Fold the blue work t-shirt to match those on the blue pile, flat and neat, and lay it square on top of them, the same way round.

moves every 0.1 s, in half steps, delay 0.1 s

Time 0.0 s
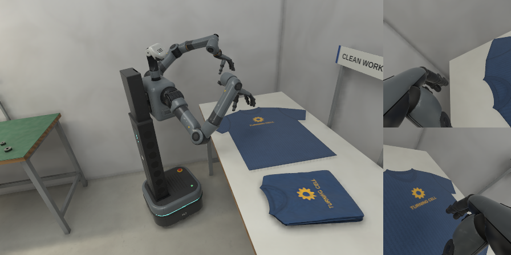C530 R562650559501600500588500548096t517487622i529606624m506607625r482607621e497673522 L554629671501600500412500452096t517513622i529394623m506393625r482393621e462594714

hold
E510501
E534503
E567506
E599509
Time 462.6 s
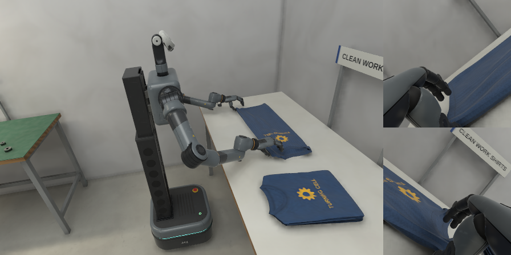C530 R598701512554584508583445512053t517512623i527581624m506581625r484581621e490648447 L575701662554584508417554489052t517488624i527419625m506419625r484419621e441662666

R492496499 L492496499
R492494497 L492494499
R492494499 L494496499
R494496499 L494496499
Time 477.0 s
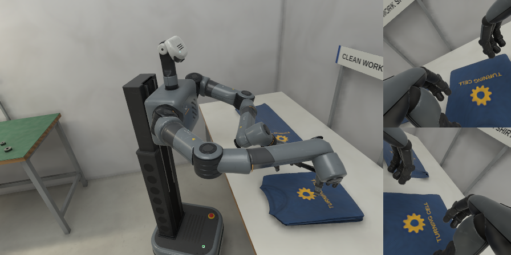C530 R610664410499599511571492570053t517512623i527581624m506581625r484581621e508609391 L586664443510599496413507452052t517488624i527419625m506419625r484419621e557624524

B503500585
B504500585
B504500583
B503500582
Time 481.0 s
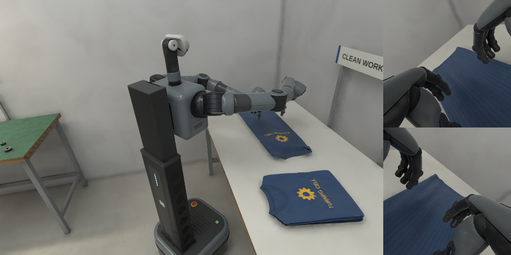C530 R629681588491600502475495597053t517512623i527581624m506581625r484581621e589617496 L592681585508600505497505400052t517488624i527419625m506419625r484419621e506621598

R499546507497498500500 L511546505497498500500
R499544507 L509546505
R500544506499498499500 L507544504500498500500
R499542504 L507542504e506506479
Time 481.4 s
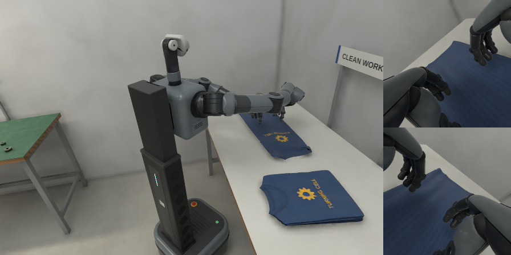C530 R629691590491600501474497596053t517512623i527581624m506581625r484581621e587622502 L595691587508600503498503400052t517488624i527419625m506419625r484419621e507626593

R499538504 L506540503e511494480
R500532503 L503532503
R500528503 L501526501499500499500
R499516501 L500516500
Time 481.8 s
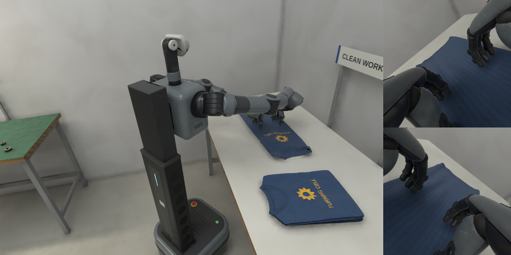C530 R629699590491600500473497596053t517512623i527581624m506581625r484581621e584626507 L596699587508600503499503400052t517488624i527419625m506419625r484419621e508627589

hold
hold
hold
R500500500
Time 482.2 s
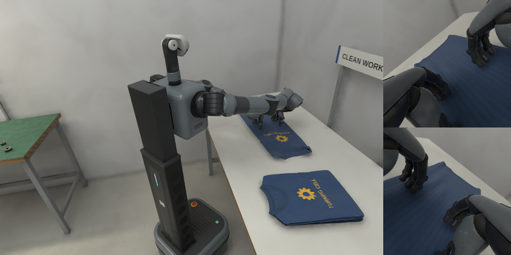C530 R629701591491600500473497596053t517512623i527581624m506581625r484581621e584627508 L596701587508600503499503400052t517488624i527419625m506419625r484419621e508628588

hold
L499500501
L499500501
hold
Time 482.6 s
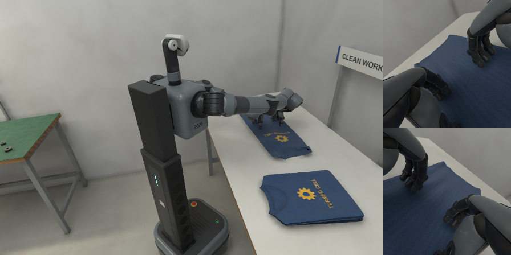C530 R629701591491600500473497596053t517512623i527581624m506581625r484581621e584627508 L596701588508600503499503400052t517488624i527419625m506419625r484419621e508628588

hold
R500504500 L500504500
R500508500 L500508500
R500510500 L499512499
R500512500 L499512501
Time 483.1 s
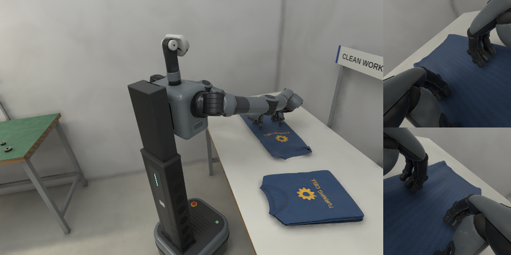C530 R629702591491600500473497596053t517512623i527581624m506581625r484581621e583628509 L596702587508600503499503400052t517488624i527419625m506419625r484419621e508629588

R500512500 L499512501
R499512501 L500512500
R499510501 L501512499
R500508500 L500510500
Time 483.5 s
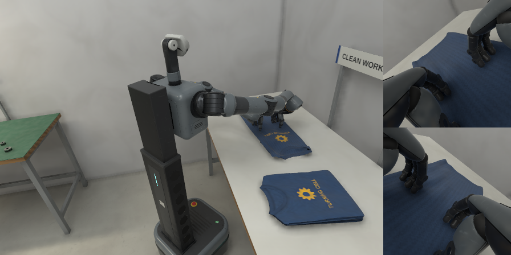C530 R629705591491600500473497596053t517512623i527581624m506581625r484581621e582629511 L596705588508600503499503400052t517488624i527419625m506419625r484419621e508630587

hold
R500502500
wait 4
R499500501
R500500503 Lm500499499r500499500
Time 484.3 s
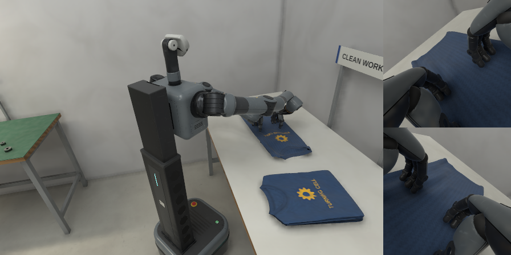C530 R629705591491600500473497596053t517512623i527581624m506581625r484581621e581630512 L596705588508600503499503400052t517487624i527419625m506419625r484419621e508631586

Rm500499500
Lm500499500
Rt500501500 Lt499500500
Lm500500501r500500499
R500502500 L500502500i500499500
R500504500 L500504500
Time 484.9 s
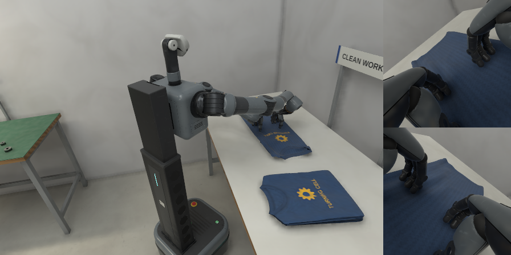C530 R629705591491600500473497596052t517512623i527581624m506581625r484581621e581630512 L596705588508600503499503400052t516487624i527419625m506419625r484419621e508631586

Rm500501500 L500506500r500500501
Lt500501500r500500501
hold
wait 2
R500504497t500505500i499495500m500495500r500495500 L500504497t500495500i500505500m500505500r500505500
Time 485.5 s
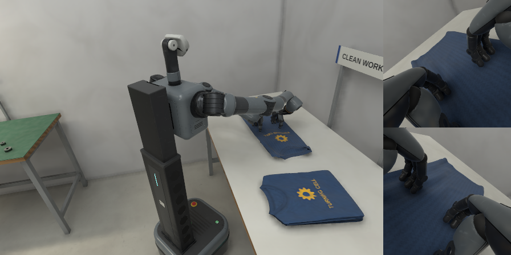C530 R629706591491600500473497596052t517512623i527581624m506581624r484581621e581630513 L596706588508600503499503400052t516487624i527419625m506419625r484419621e508631586

R501506496 L501504496
R501504493t500505500m500495500r500495500 L501504493i500505500m500505500r500505500
R501504493t500504500i500496500m500495500r500495500 L501504493t500496500i500505500m500506500r500505500
R501506493t500504500i500496500m500495500r500495500 L501504493t500496500i500505500r500505500
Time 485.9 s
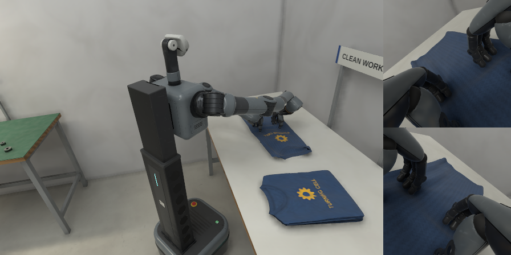C530 R629706590491600500473497596043t517517624i526577624m506576624r485576621e581630511 L596706586508600503499503400043t516483624i526424625m506424625r485424621e508632585

R500506494t500504500i500496500m500495500r500495500 L501504493t500496500i500505500m500506500r500505500
R501504493t500504500i500496500m500496500r500495500 L501504493t500496500i500505500m500506500r500505500
R500504492t500504500i500497500m500496500r500495500 L501504493t501496500i500505500m500506500r500505500
R500506492t500504500i500496500m500496500r500495500 L501504493t501496500i500505500m500506500r500505500
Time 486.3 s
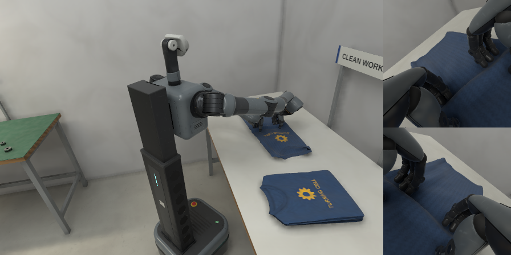C530 R629706589492600500473497596034t516521624i526571624m506571624r485570621e582630510 L596706585508600503499503400032t516479624i526430625m506430625r485431621e508632584

R501506493t501504500m500496500r500494500 L501504493t500496500i500505500m500506500r500505500
R501504493t501504500i500497500m500496500r501494500e504494498 L501504493t500496500i500505500m500506499r500505500
R501506493t501504500i500497500m500496500r501494500 L503504494t500496500i500505500m500506499r500505500
R503506491t500504500i500497500m500496500r501494500 L503504491t500496500i500505500m500506500r500505500
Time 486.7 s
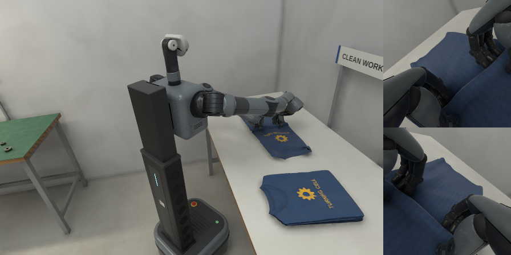C530 R629706587492600500473497596025t516525623i525568624m506566624r486563621e583629508 L596706584508600503499503400021t516474624i525436625m506437625r486437621e509632583

R501504490t500504500i500497500m500496500r501494500 L503504491t501495500i500505500m500505500r500505500
Rt500504500i500497500m500496500r501494500 L501502493t501495500i499506500m500505500r500505500
R503504491t500504500i500497500m500496500r501494499 L501502493t501495500i499506500m500506500r500506500
R503504491t500505500i500496500m500496500r501493499 L501502493t500495500i499507500m500506500r501506500
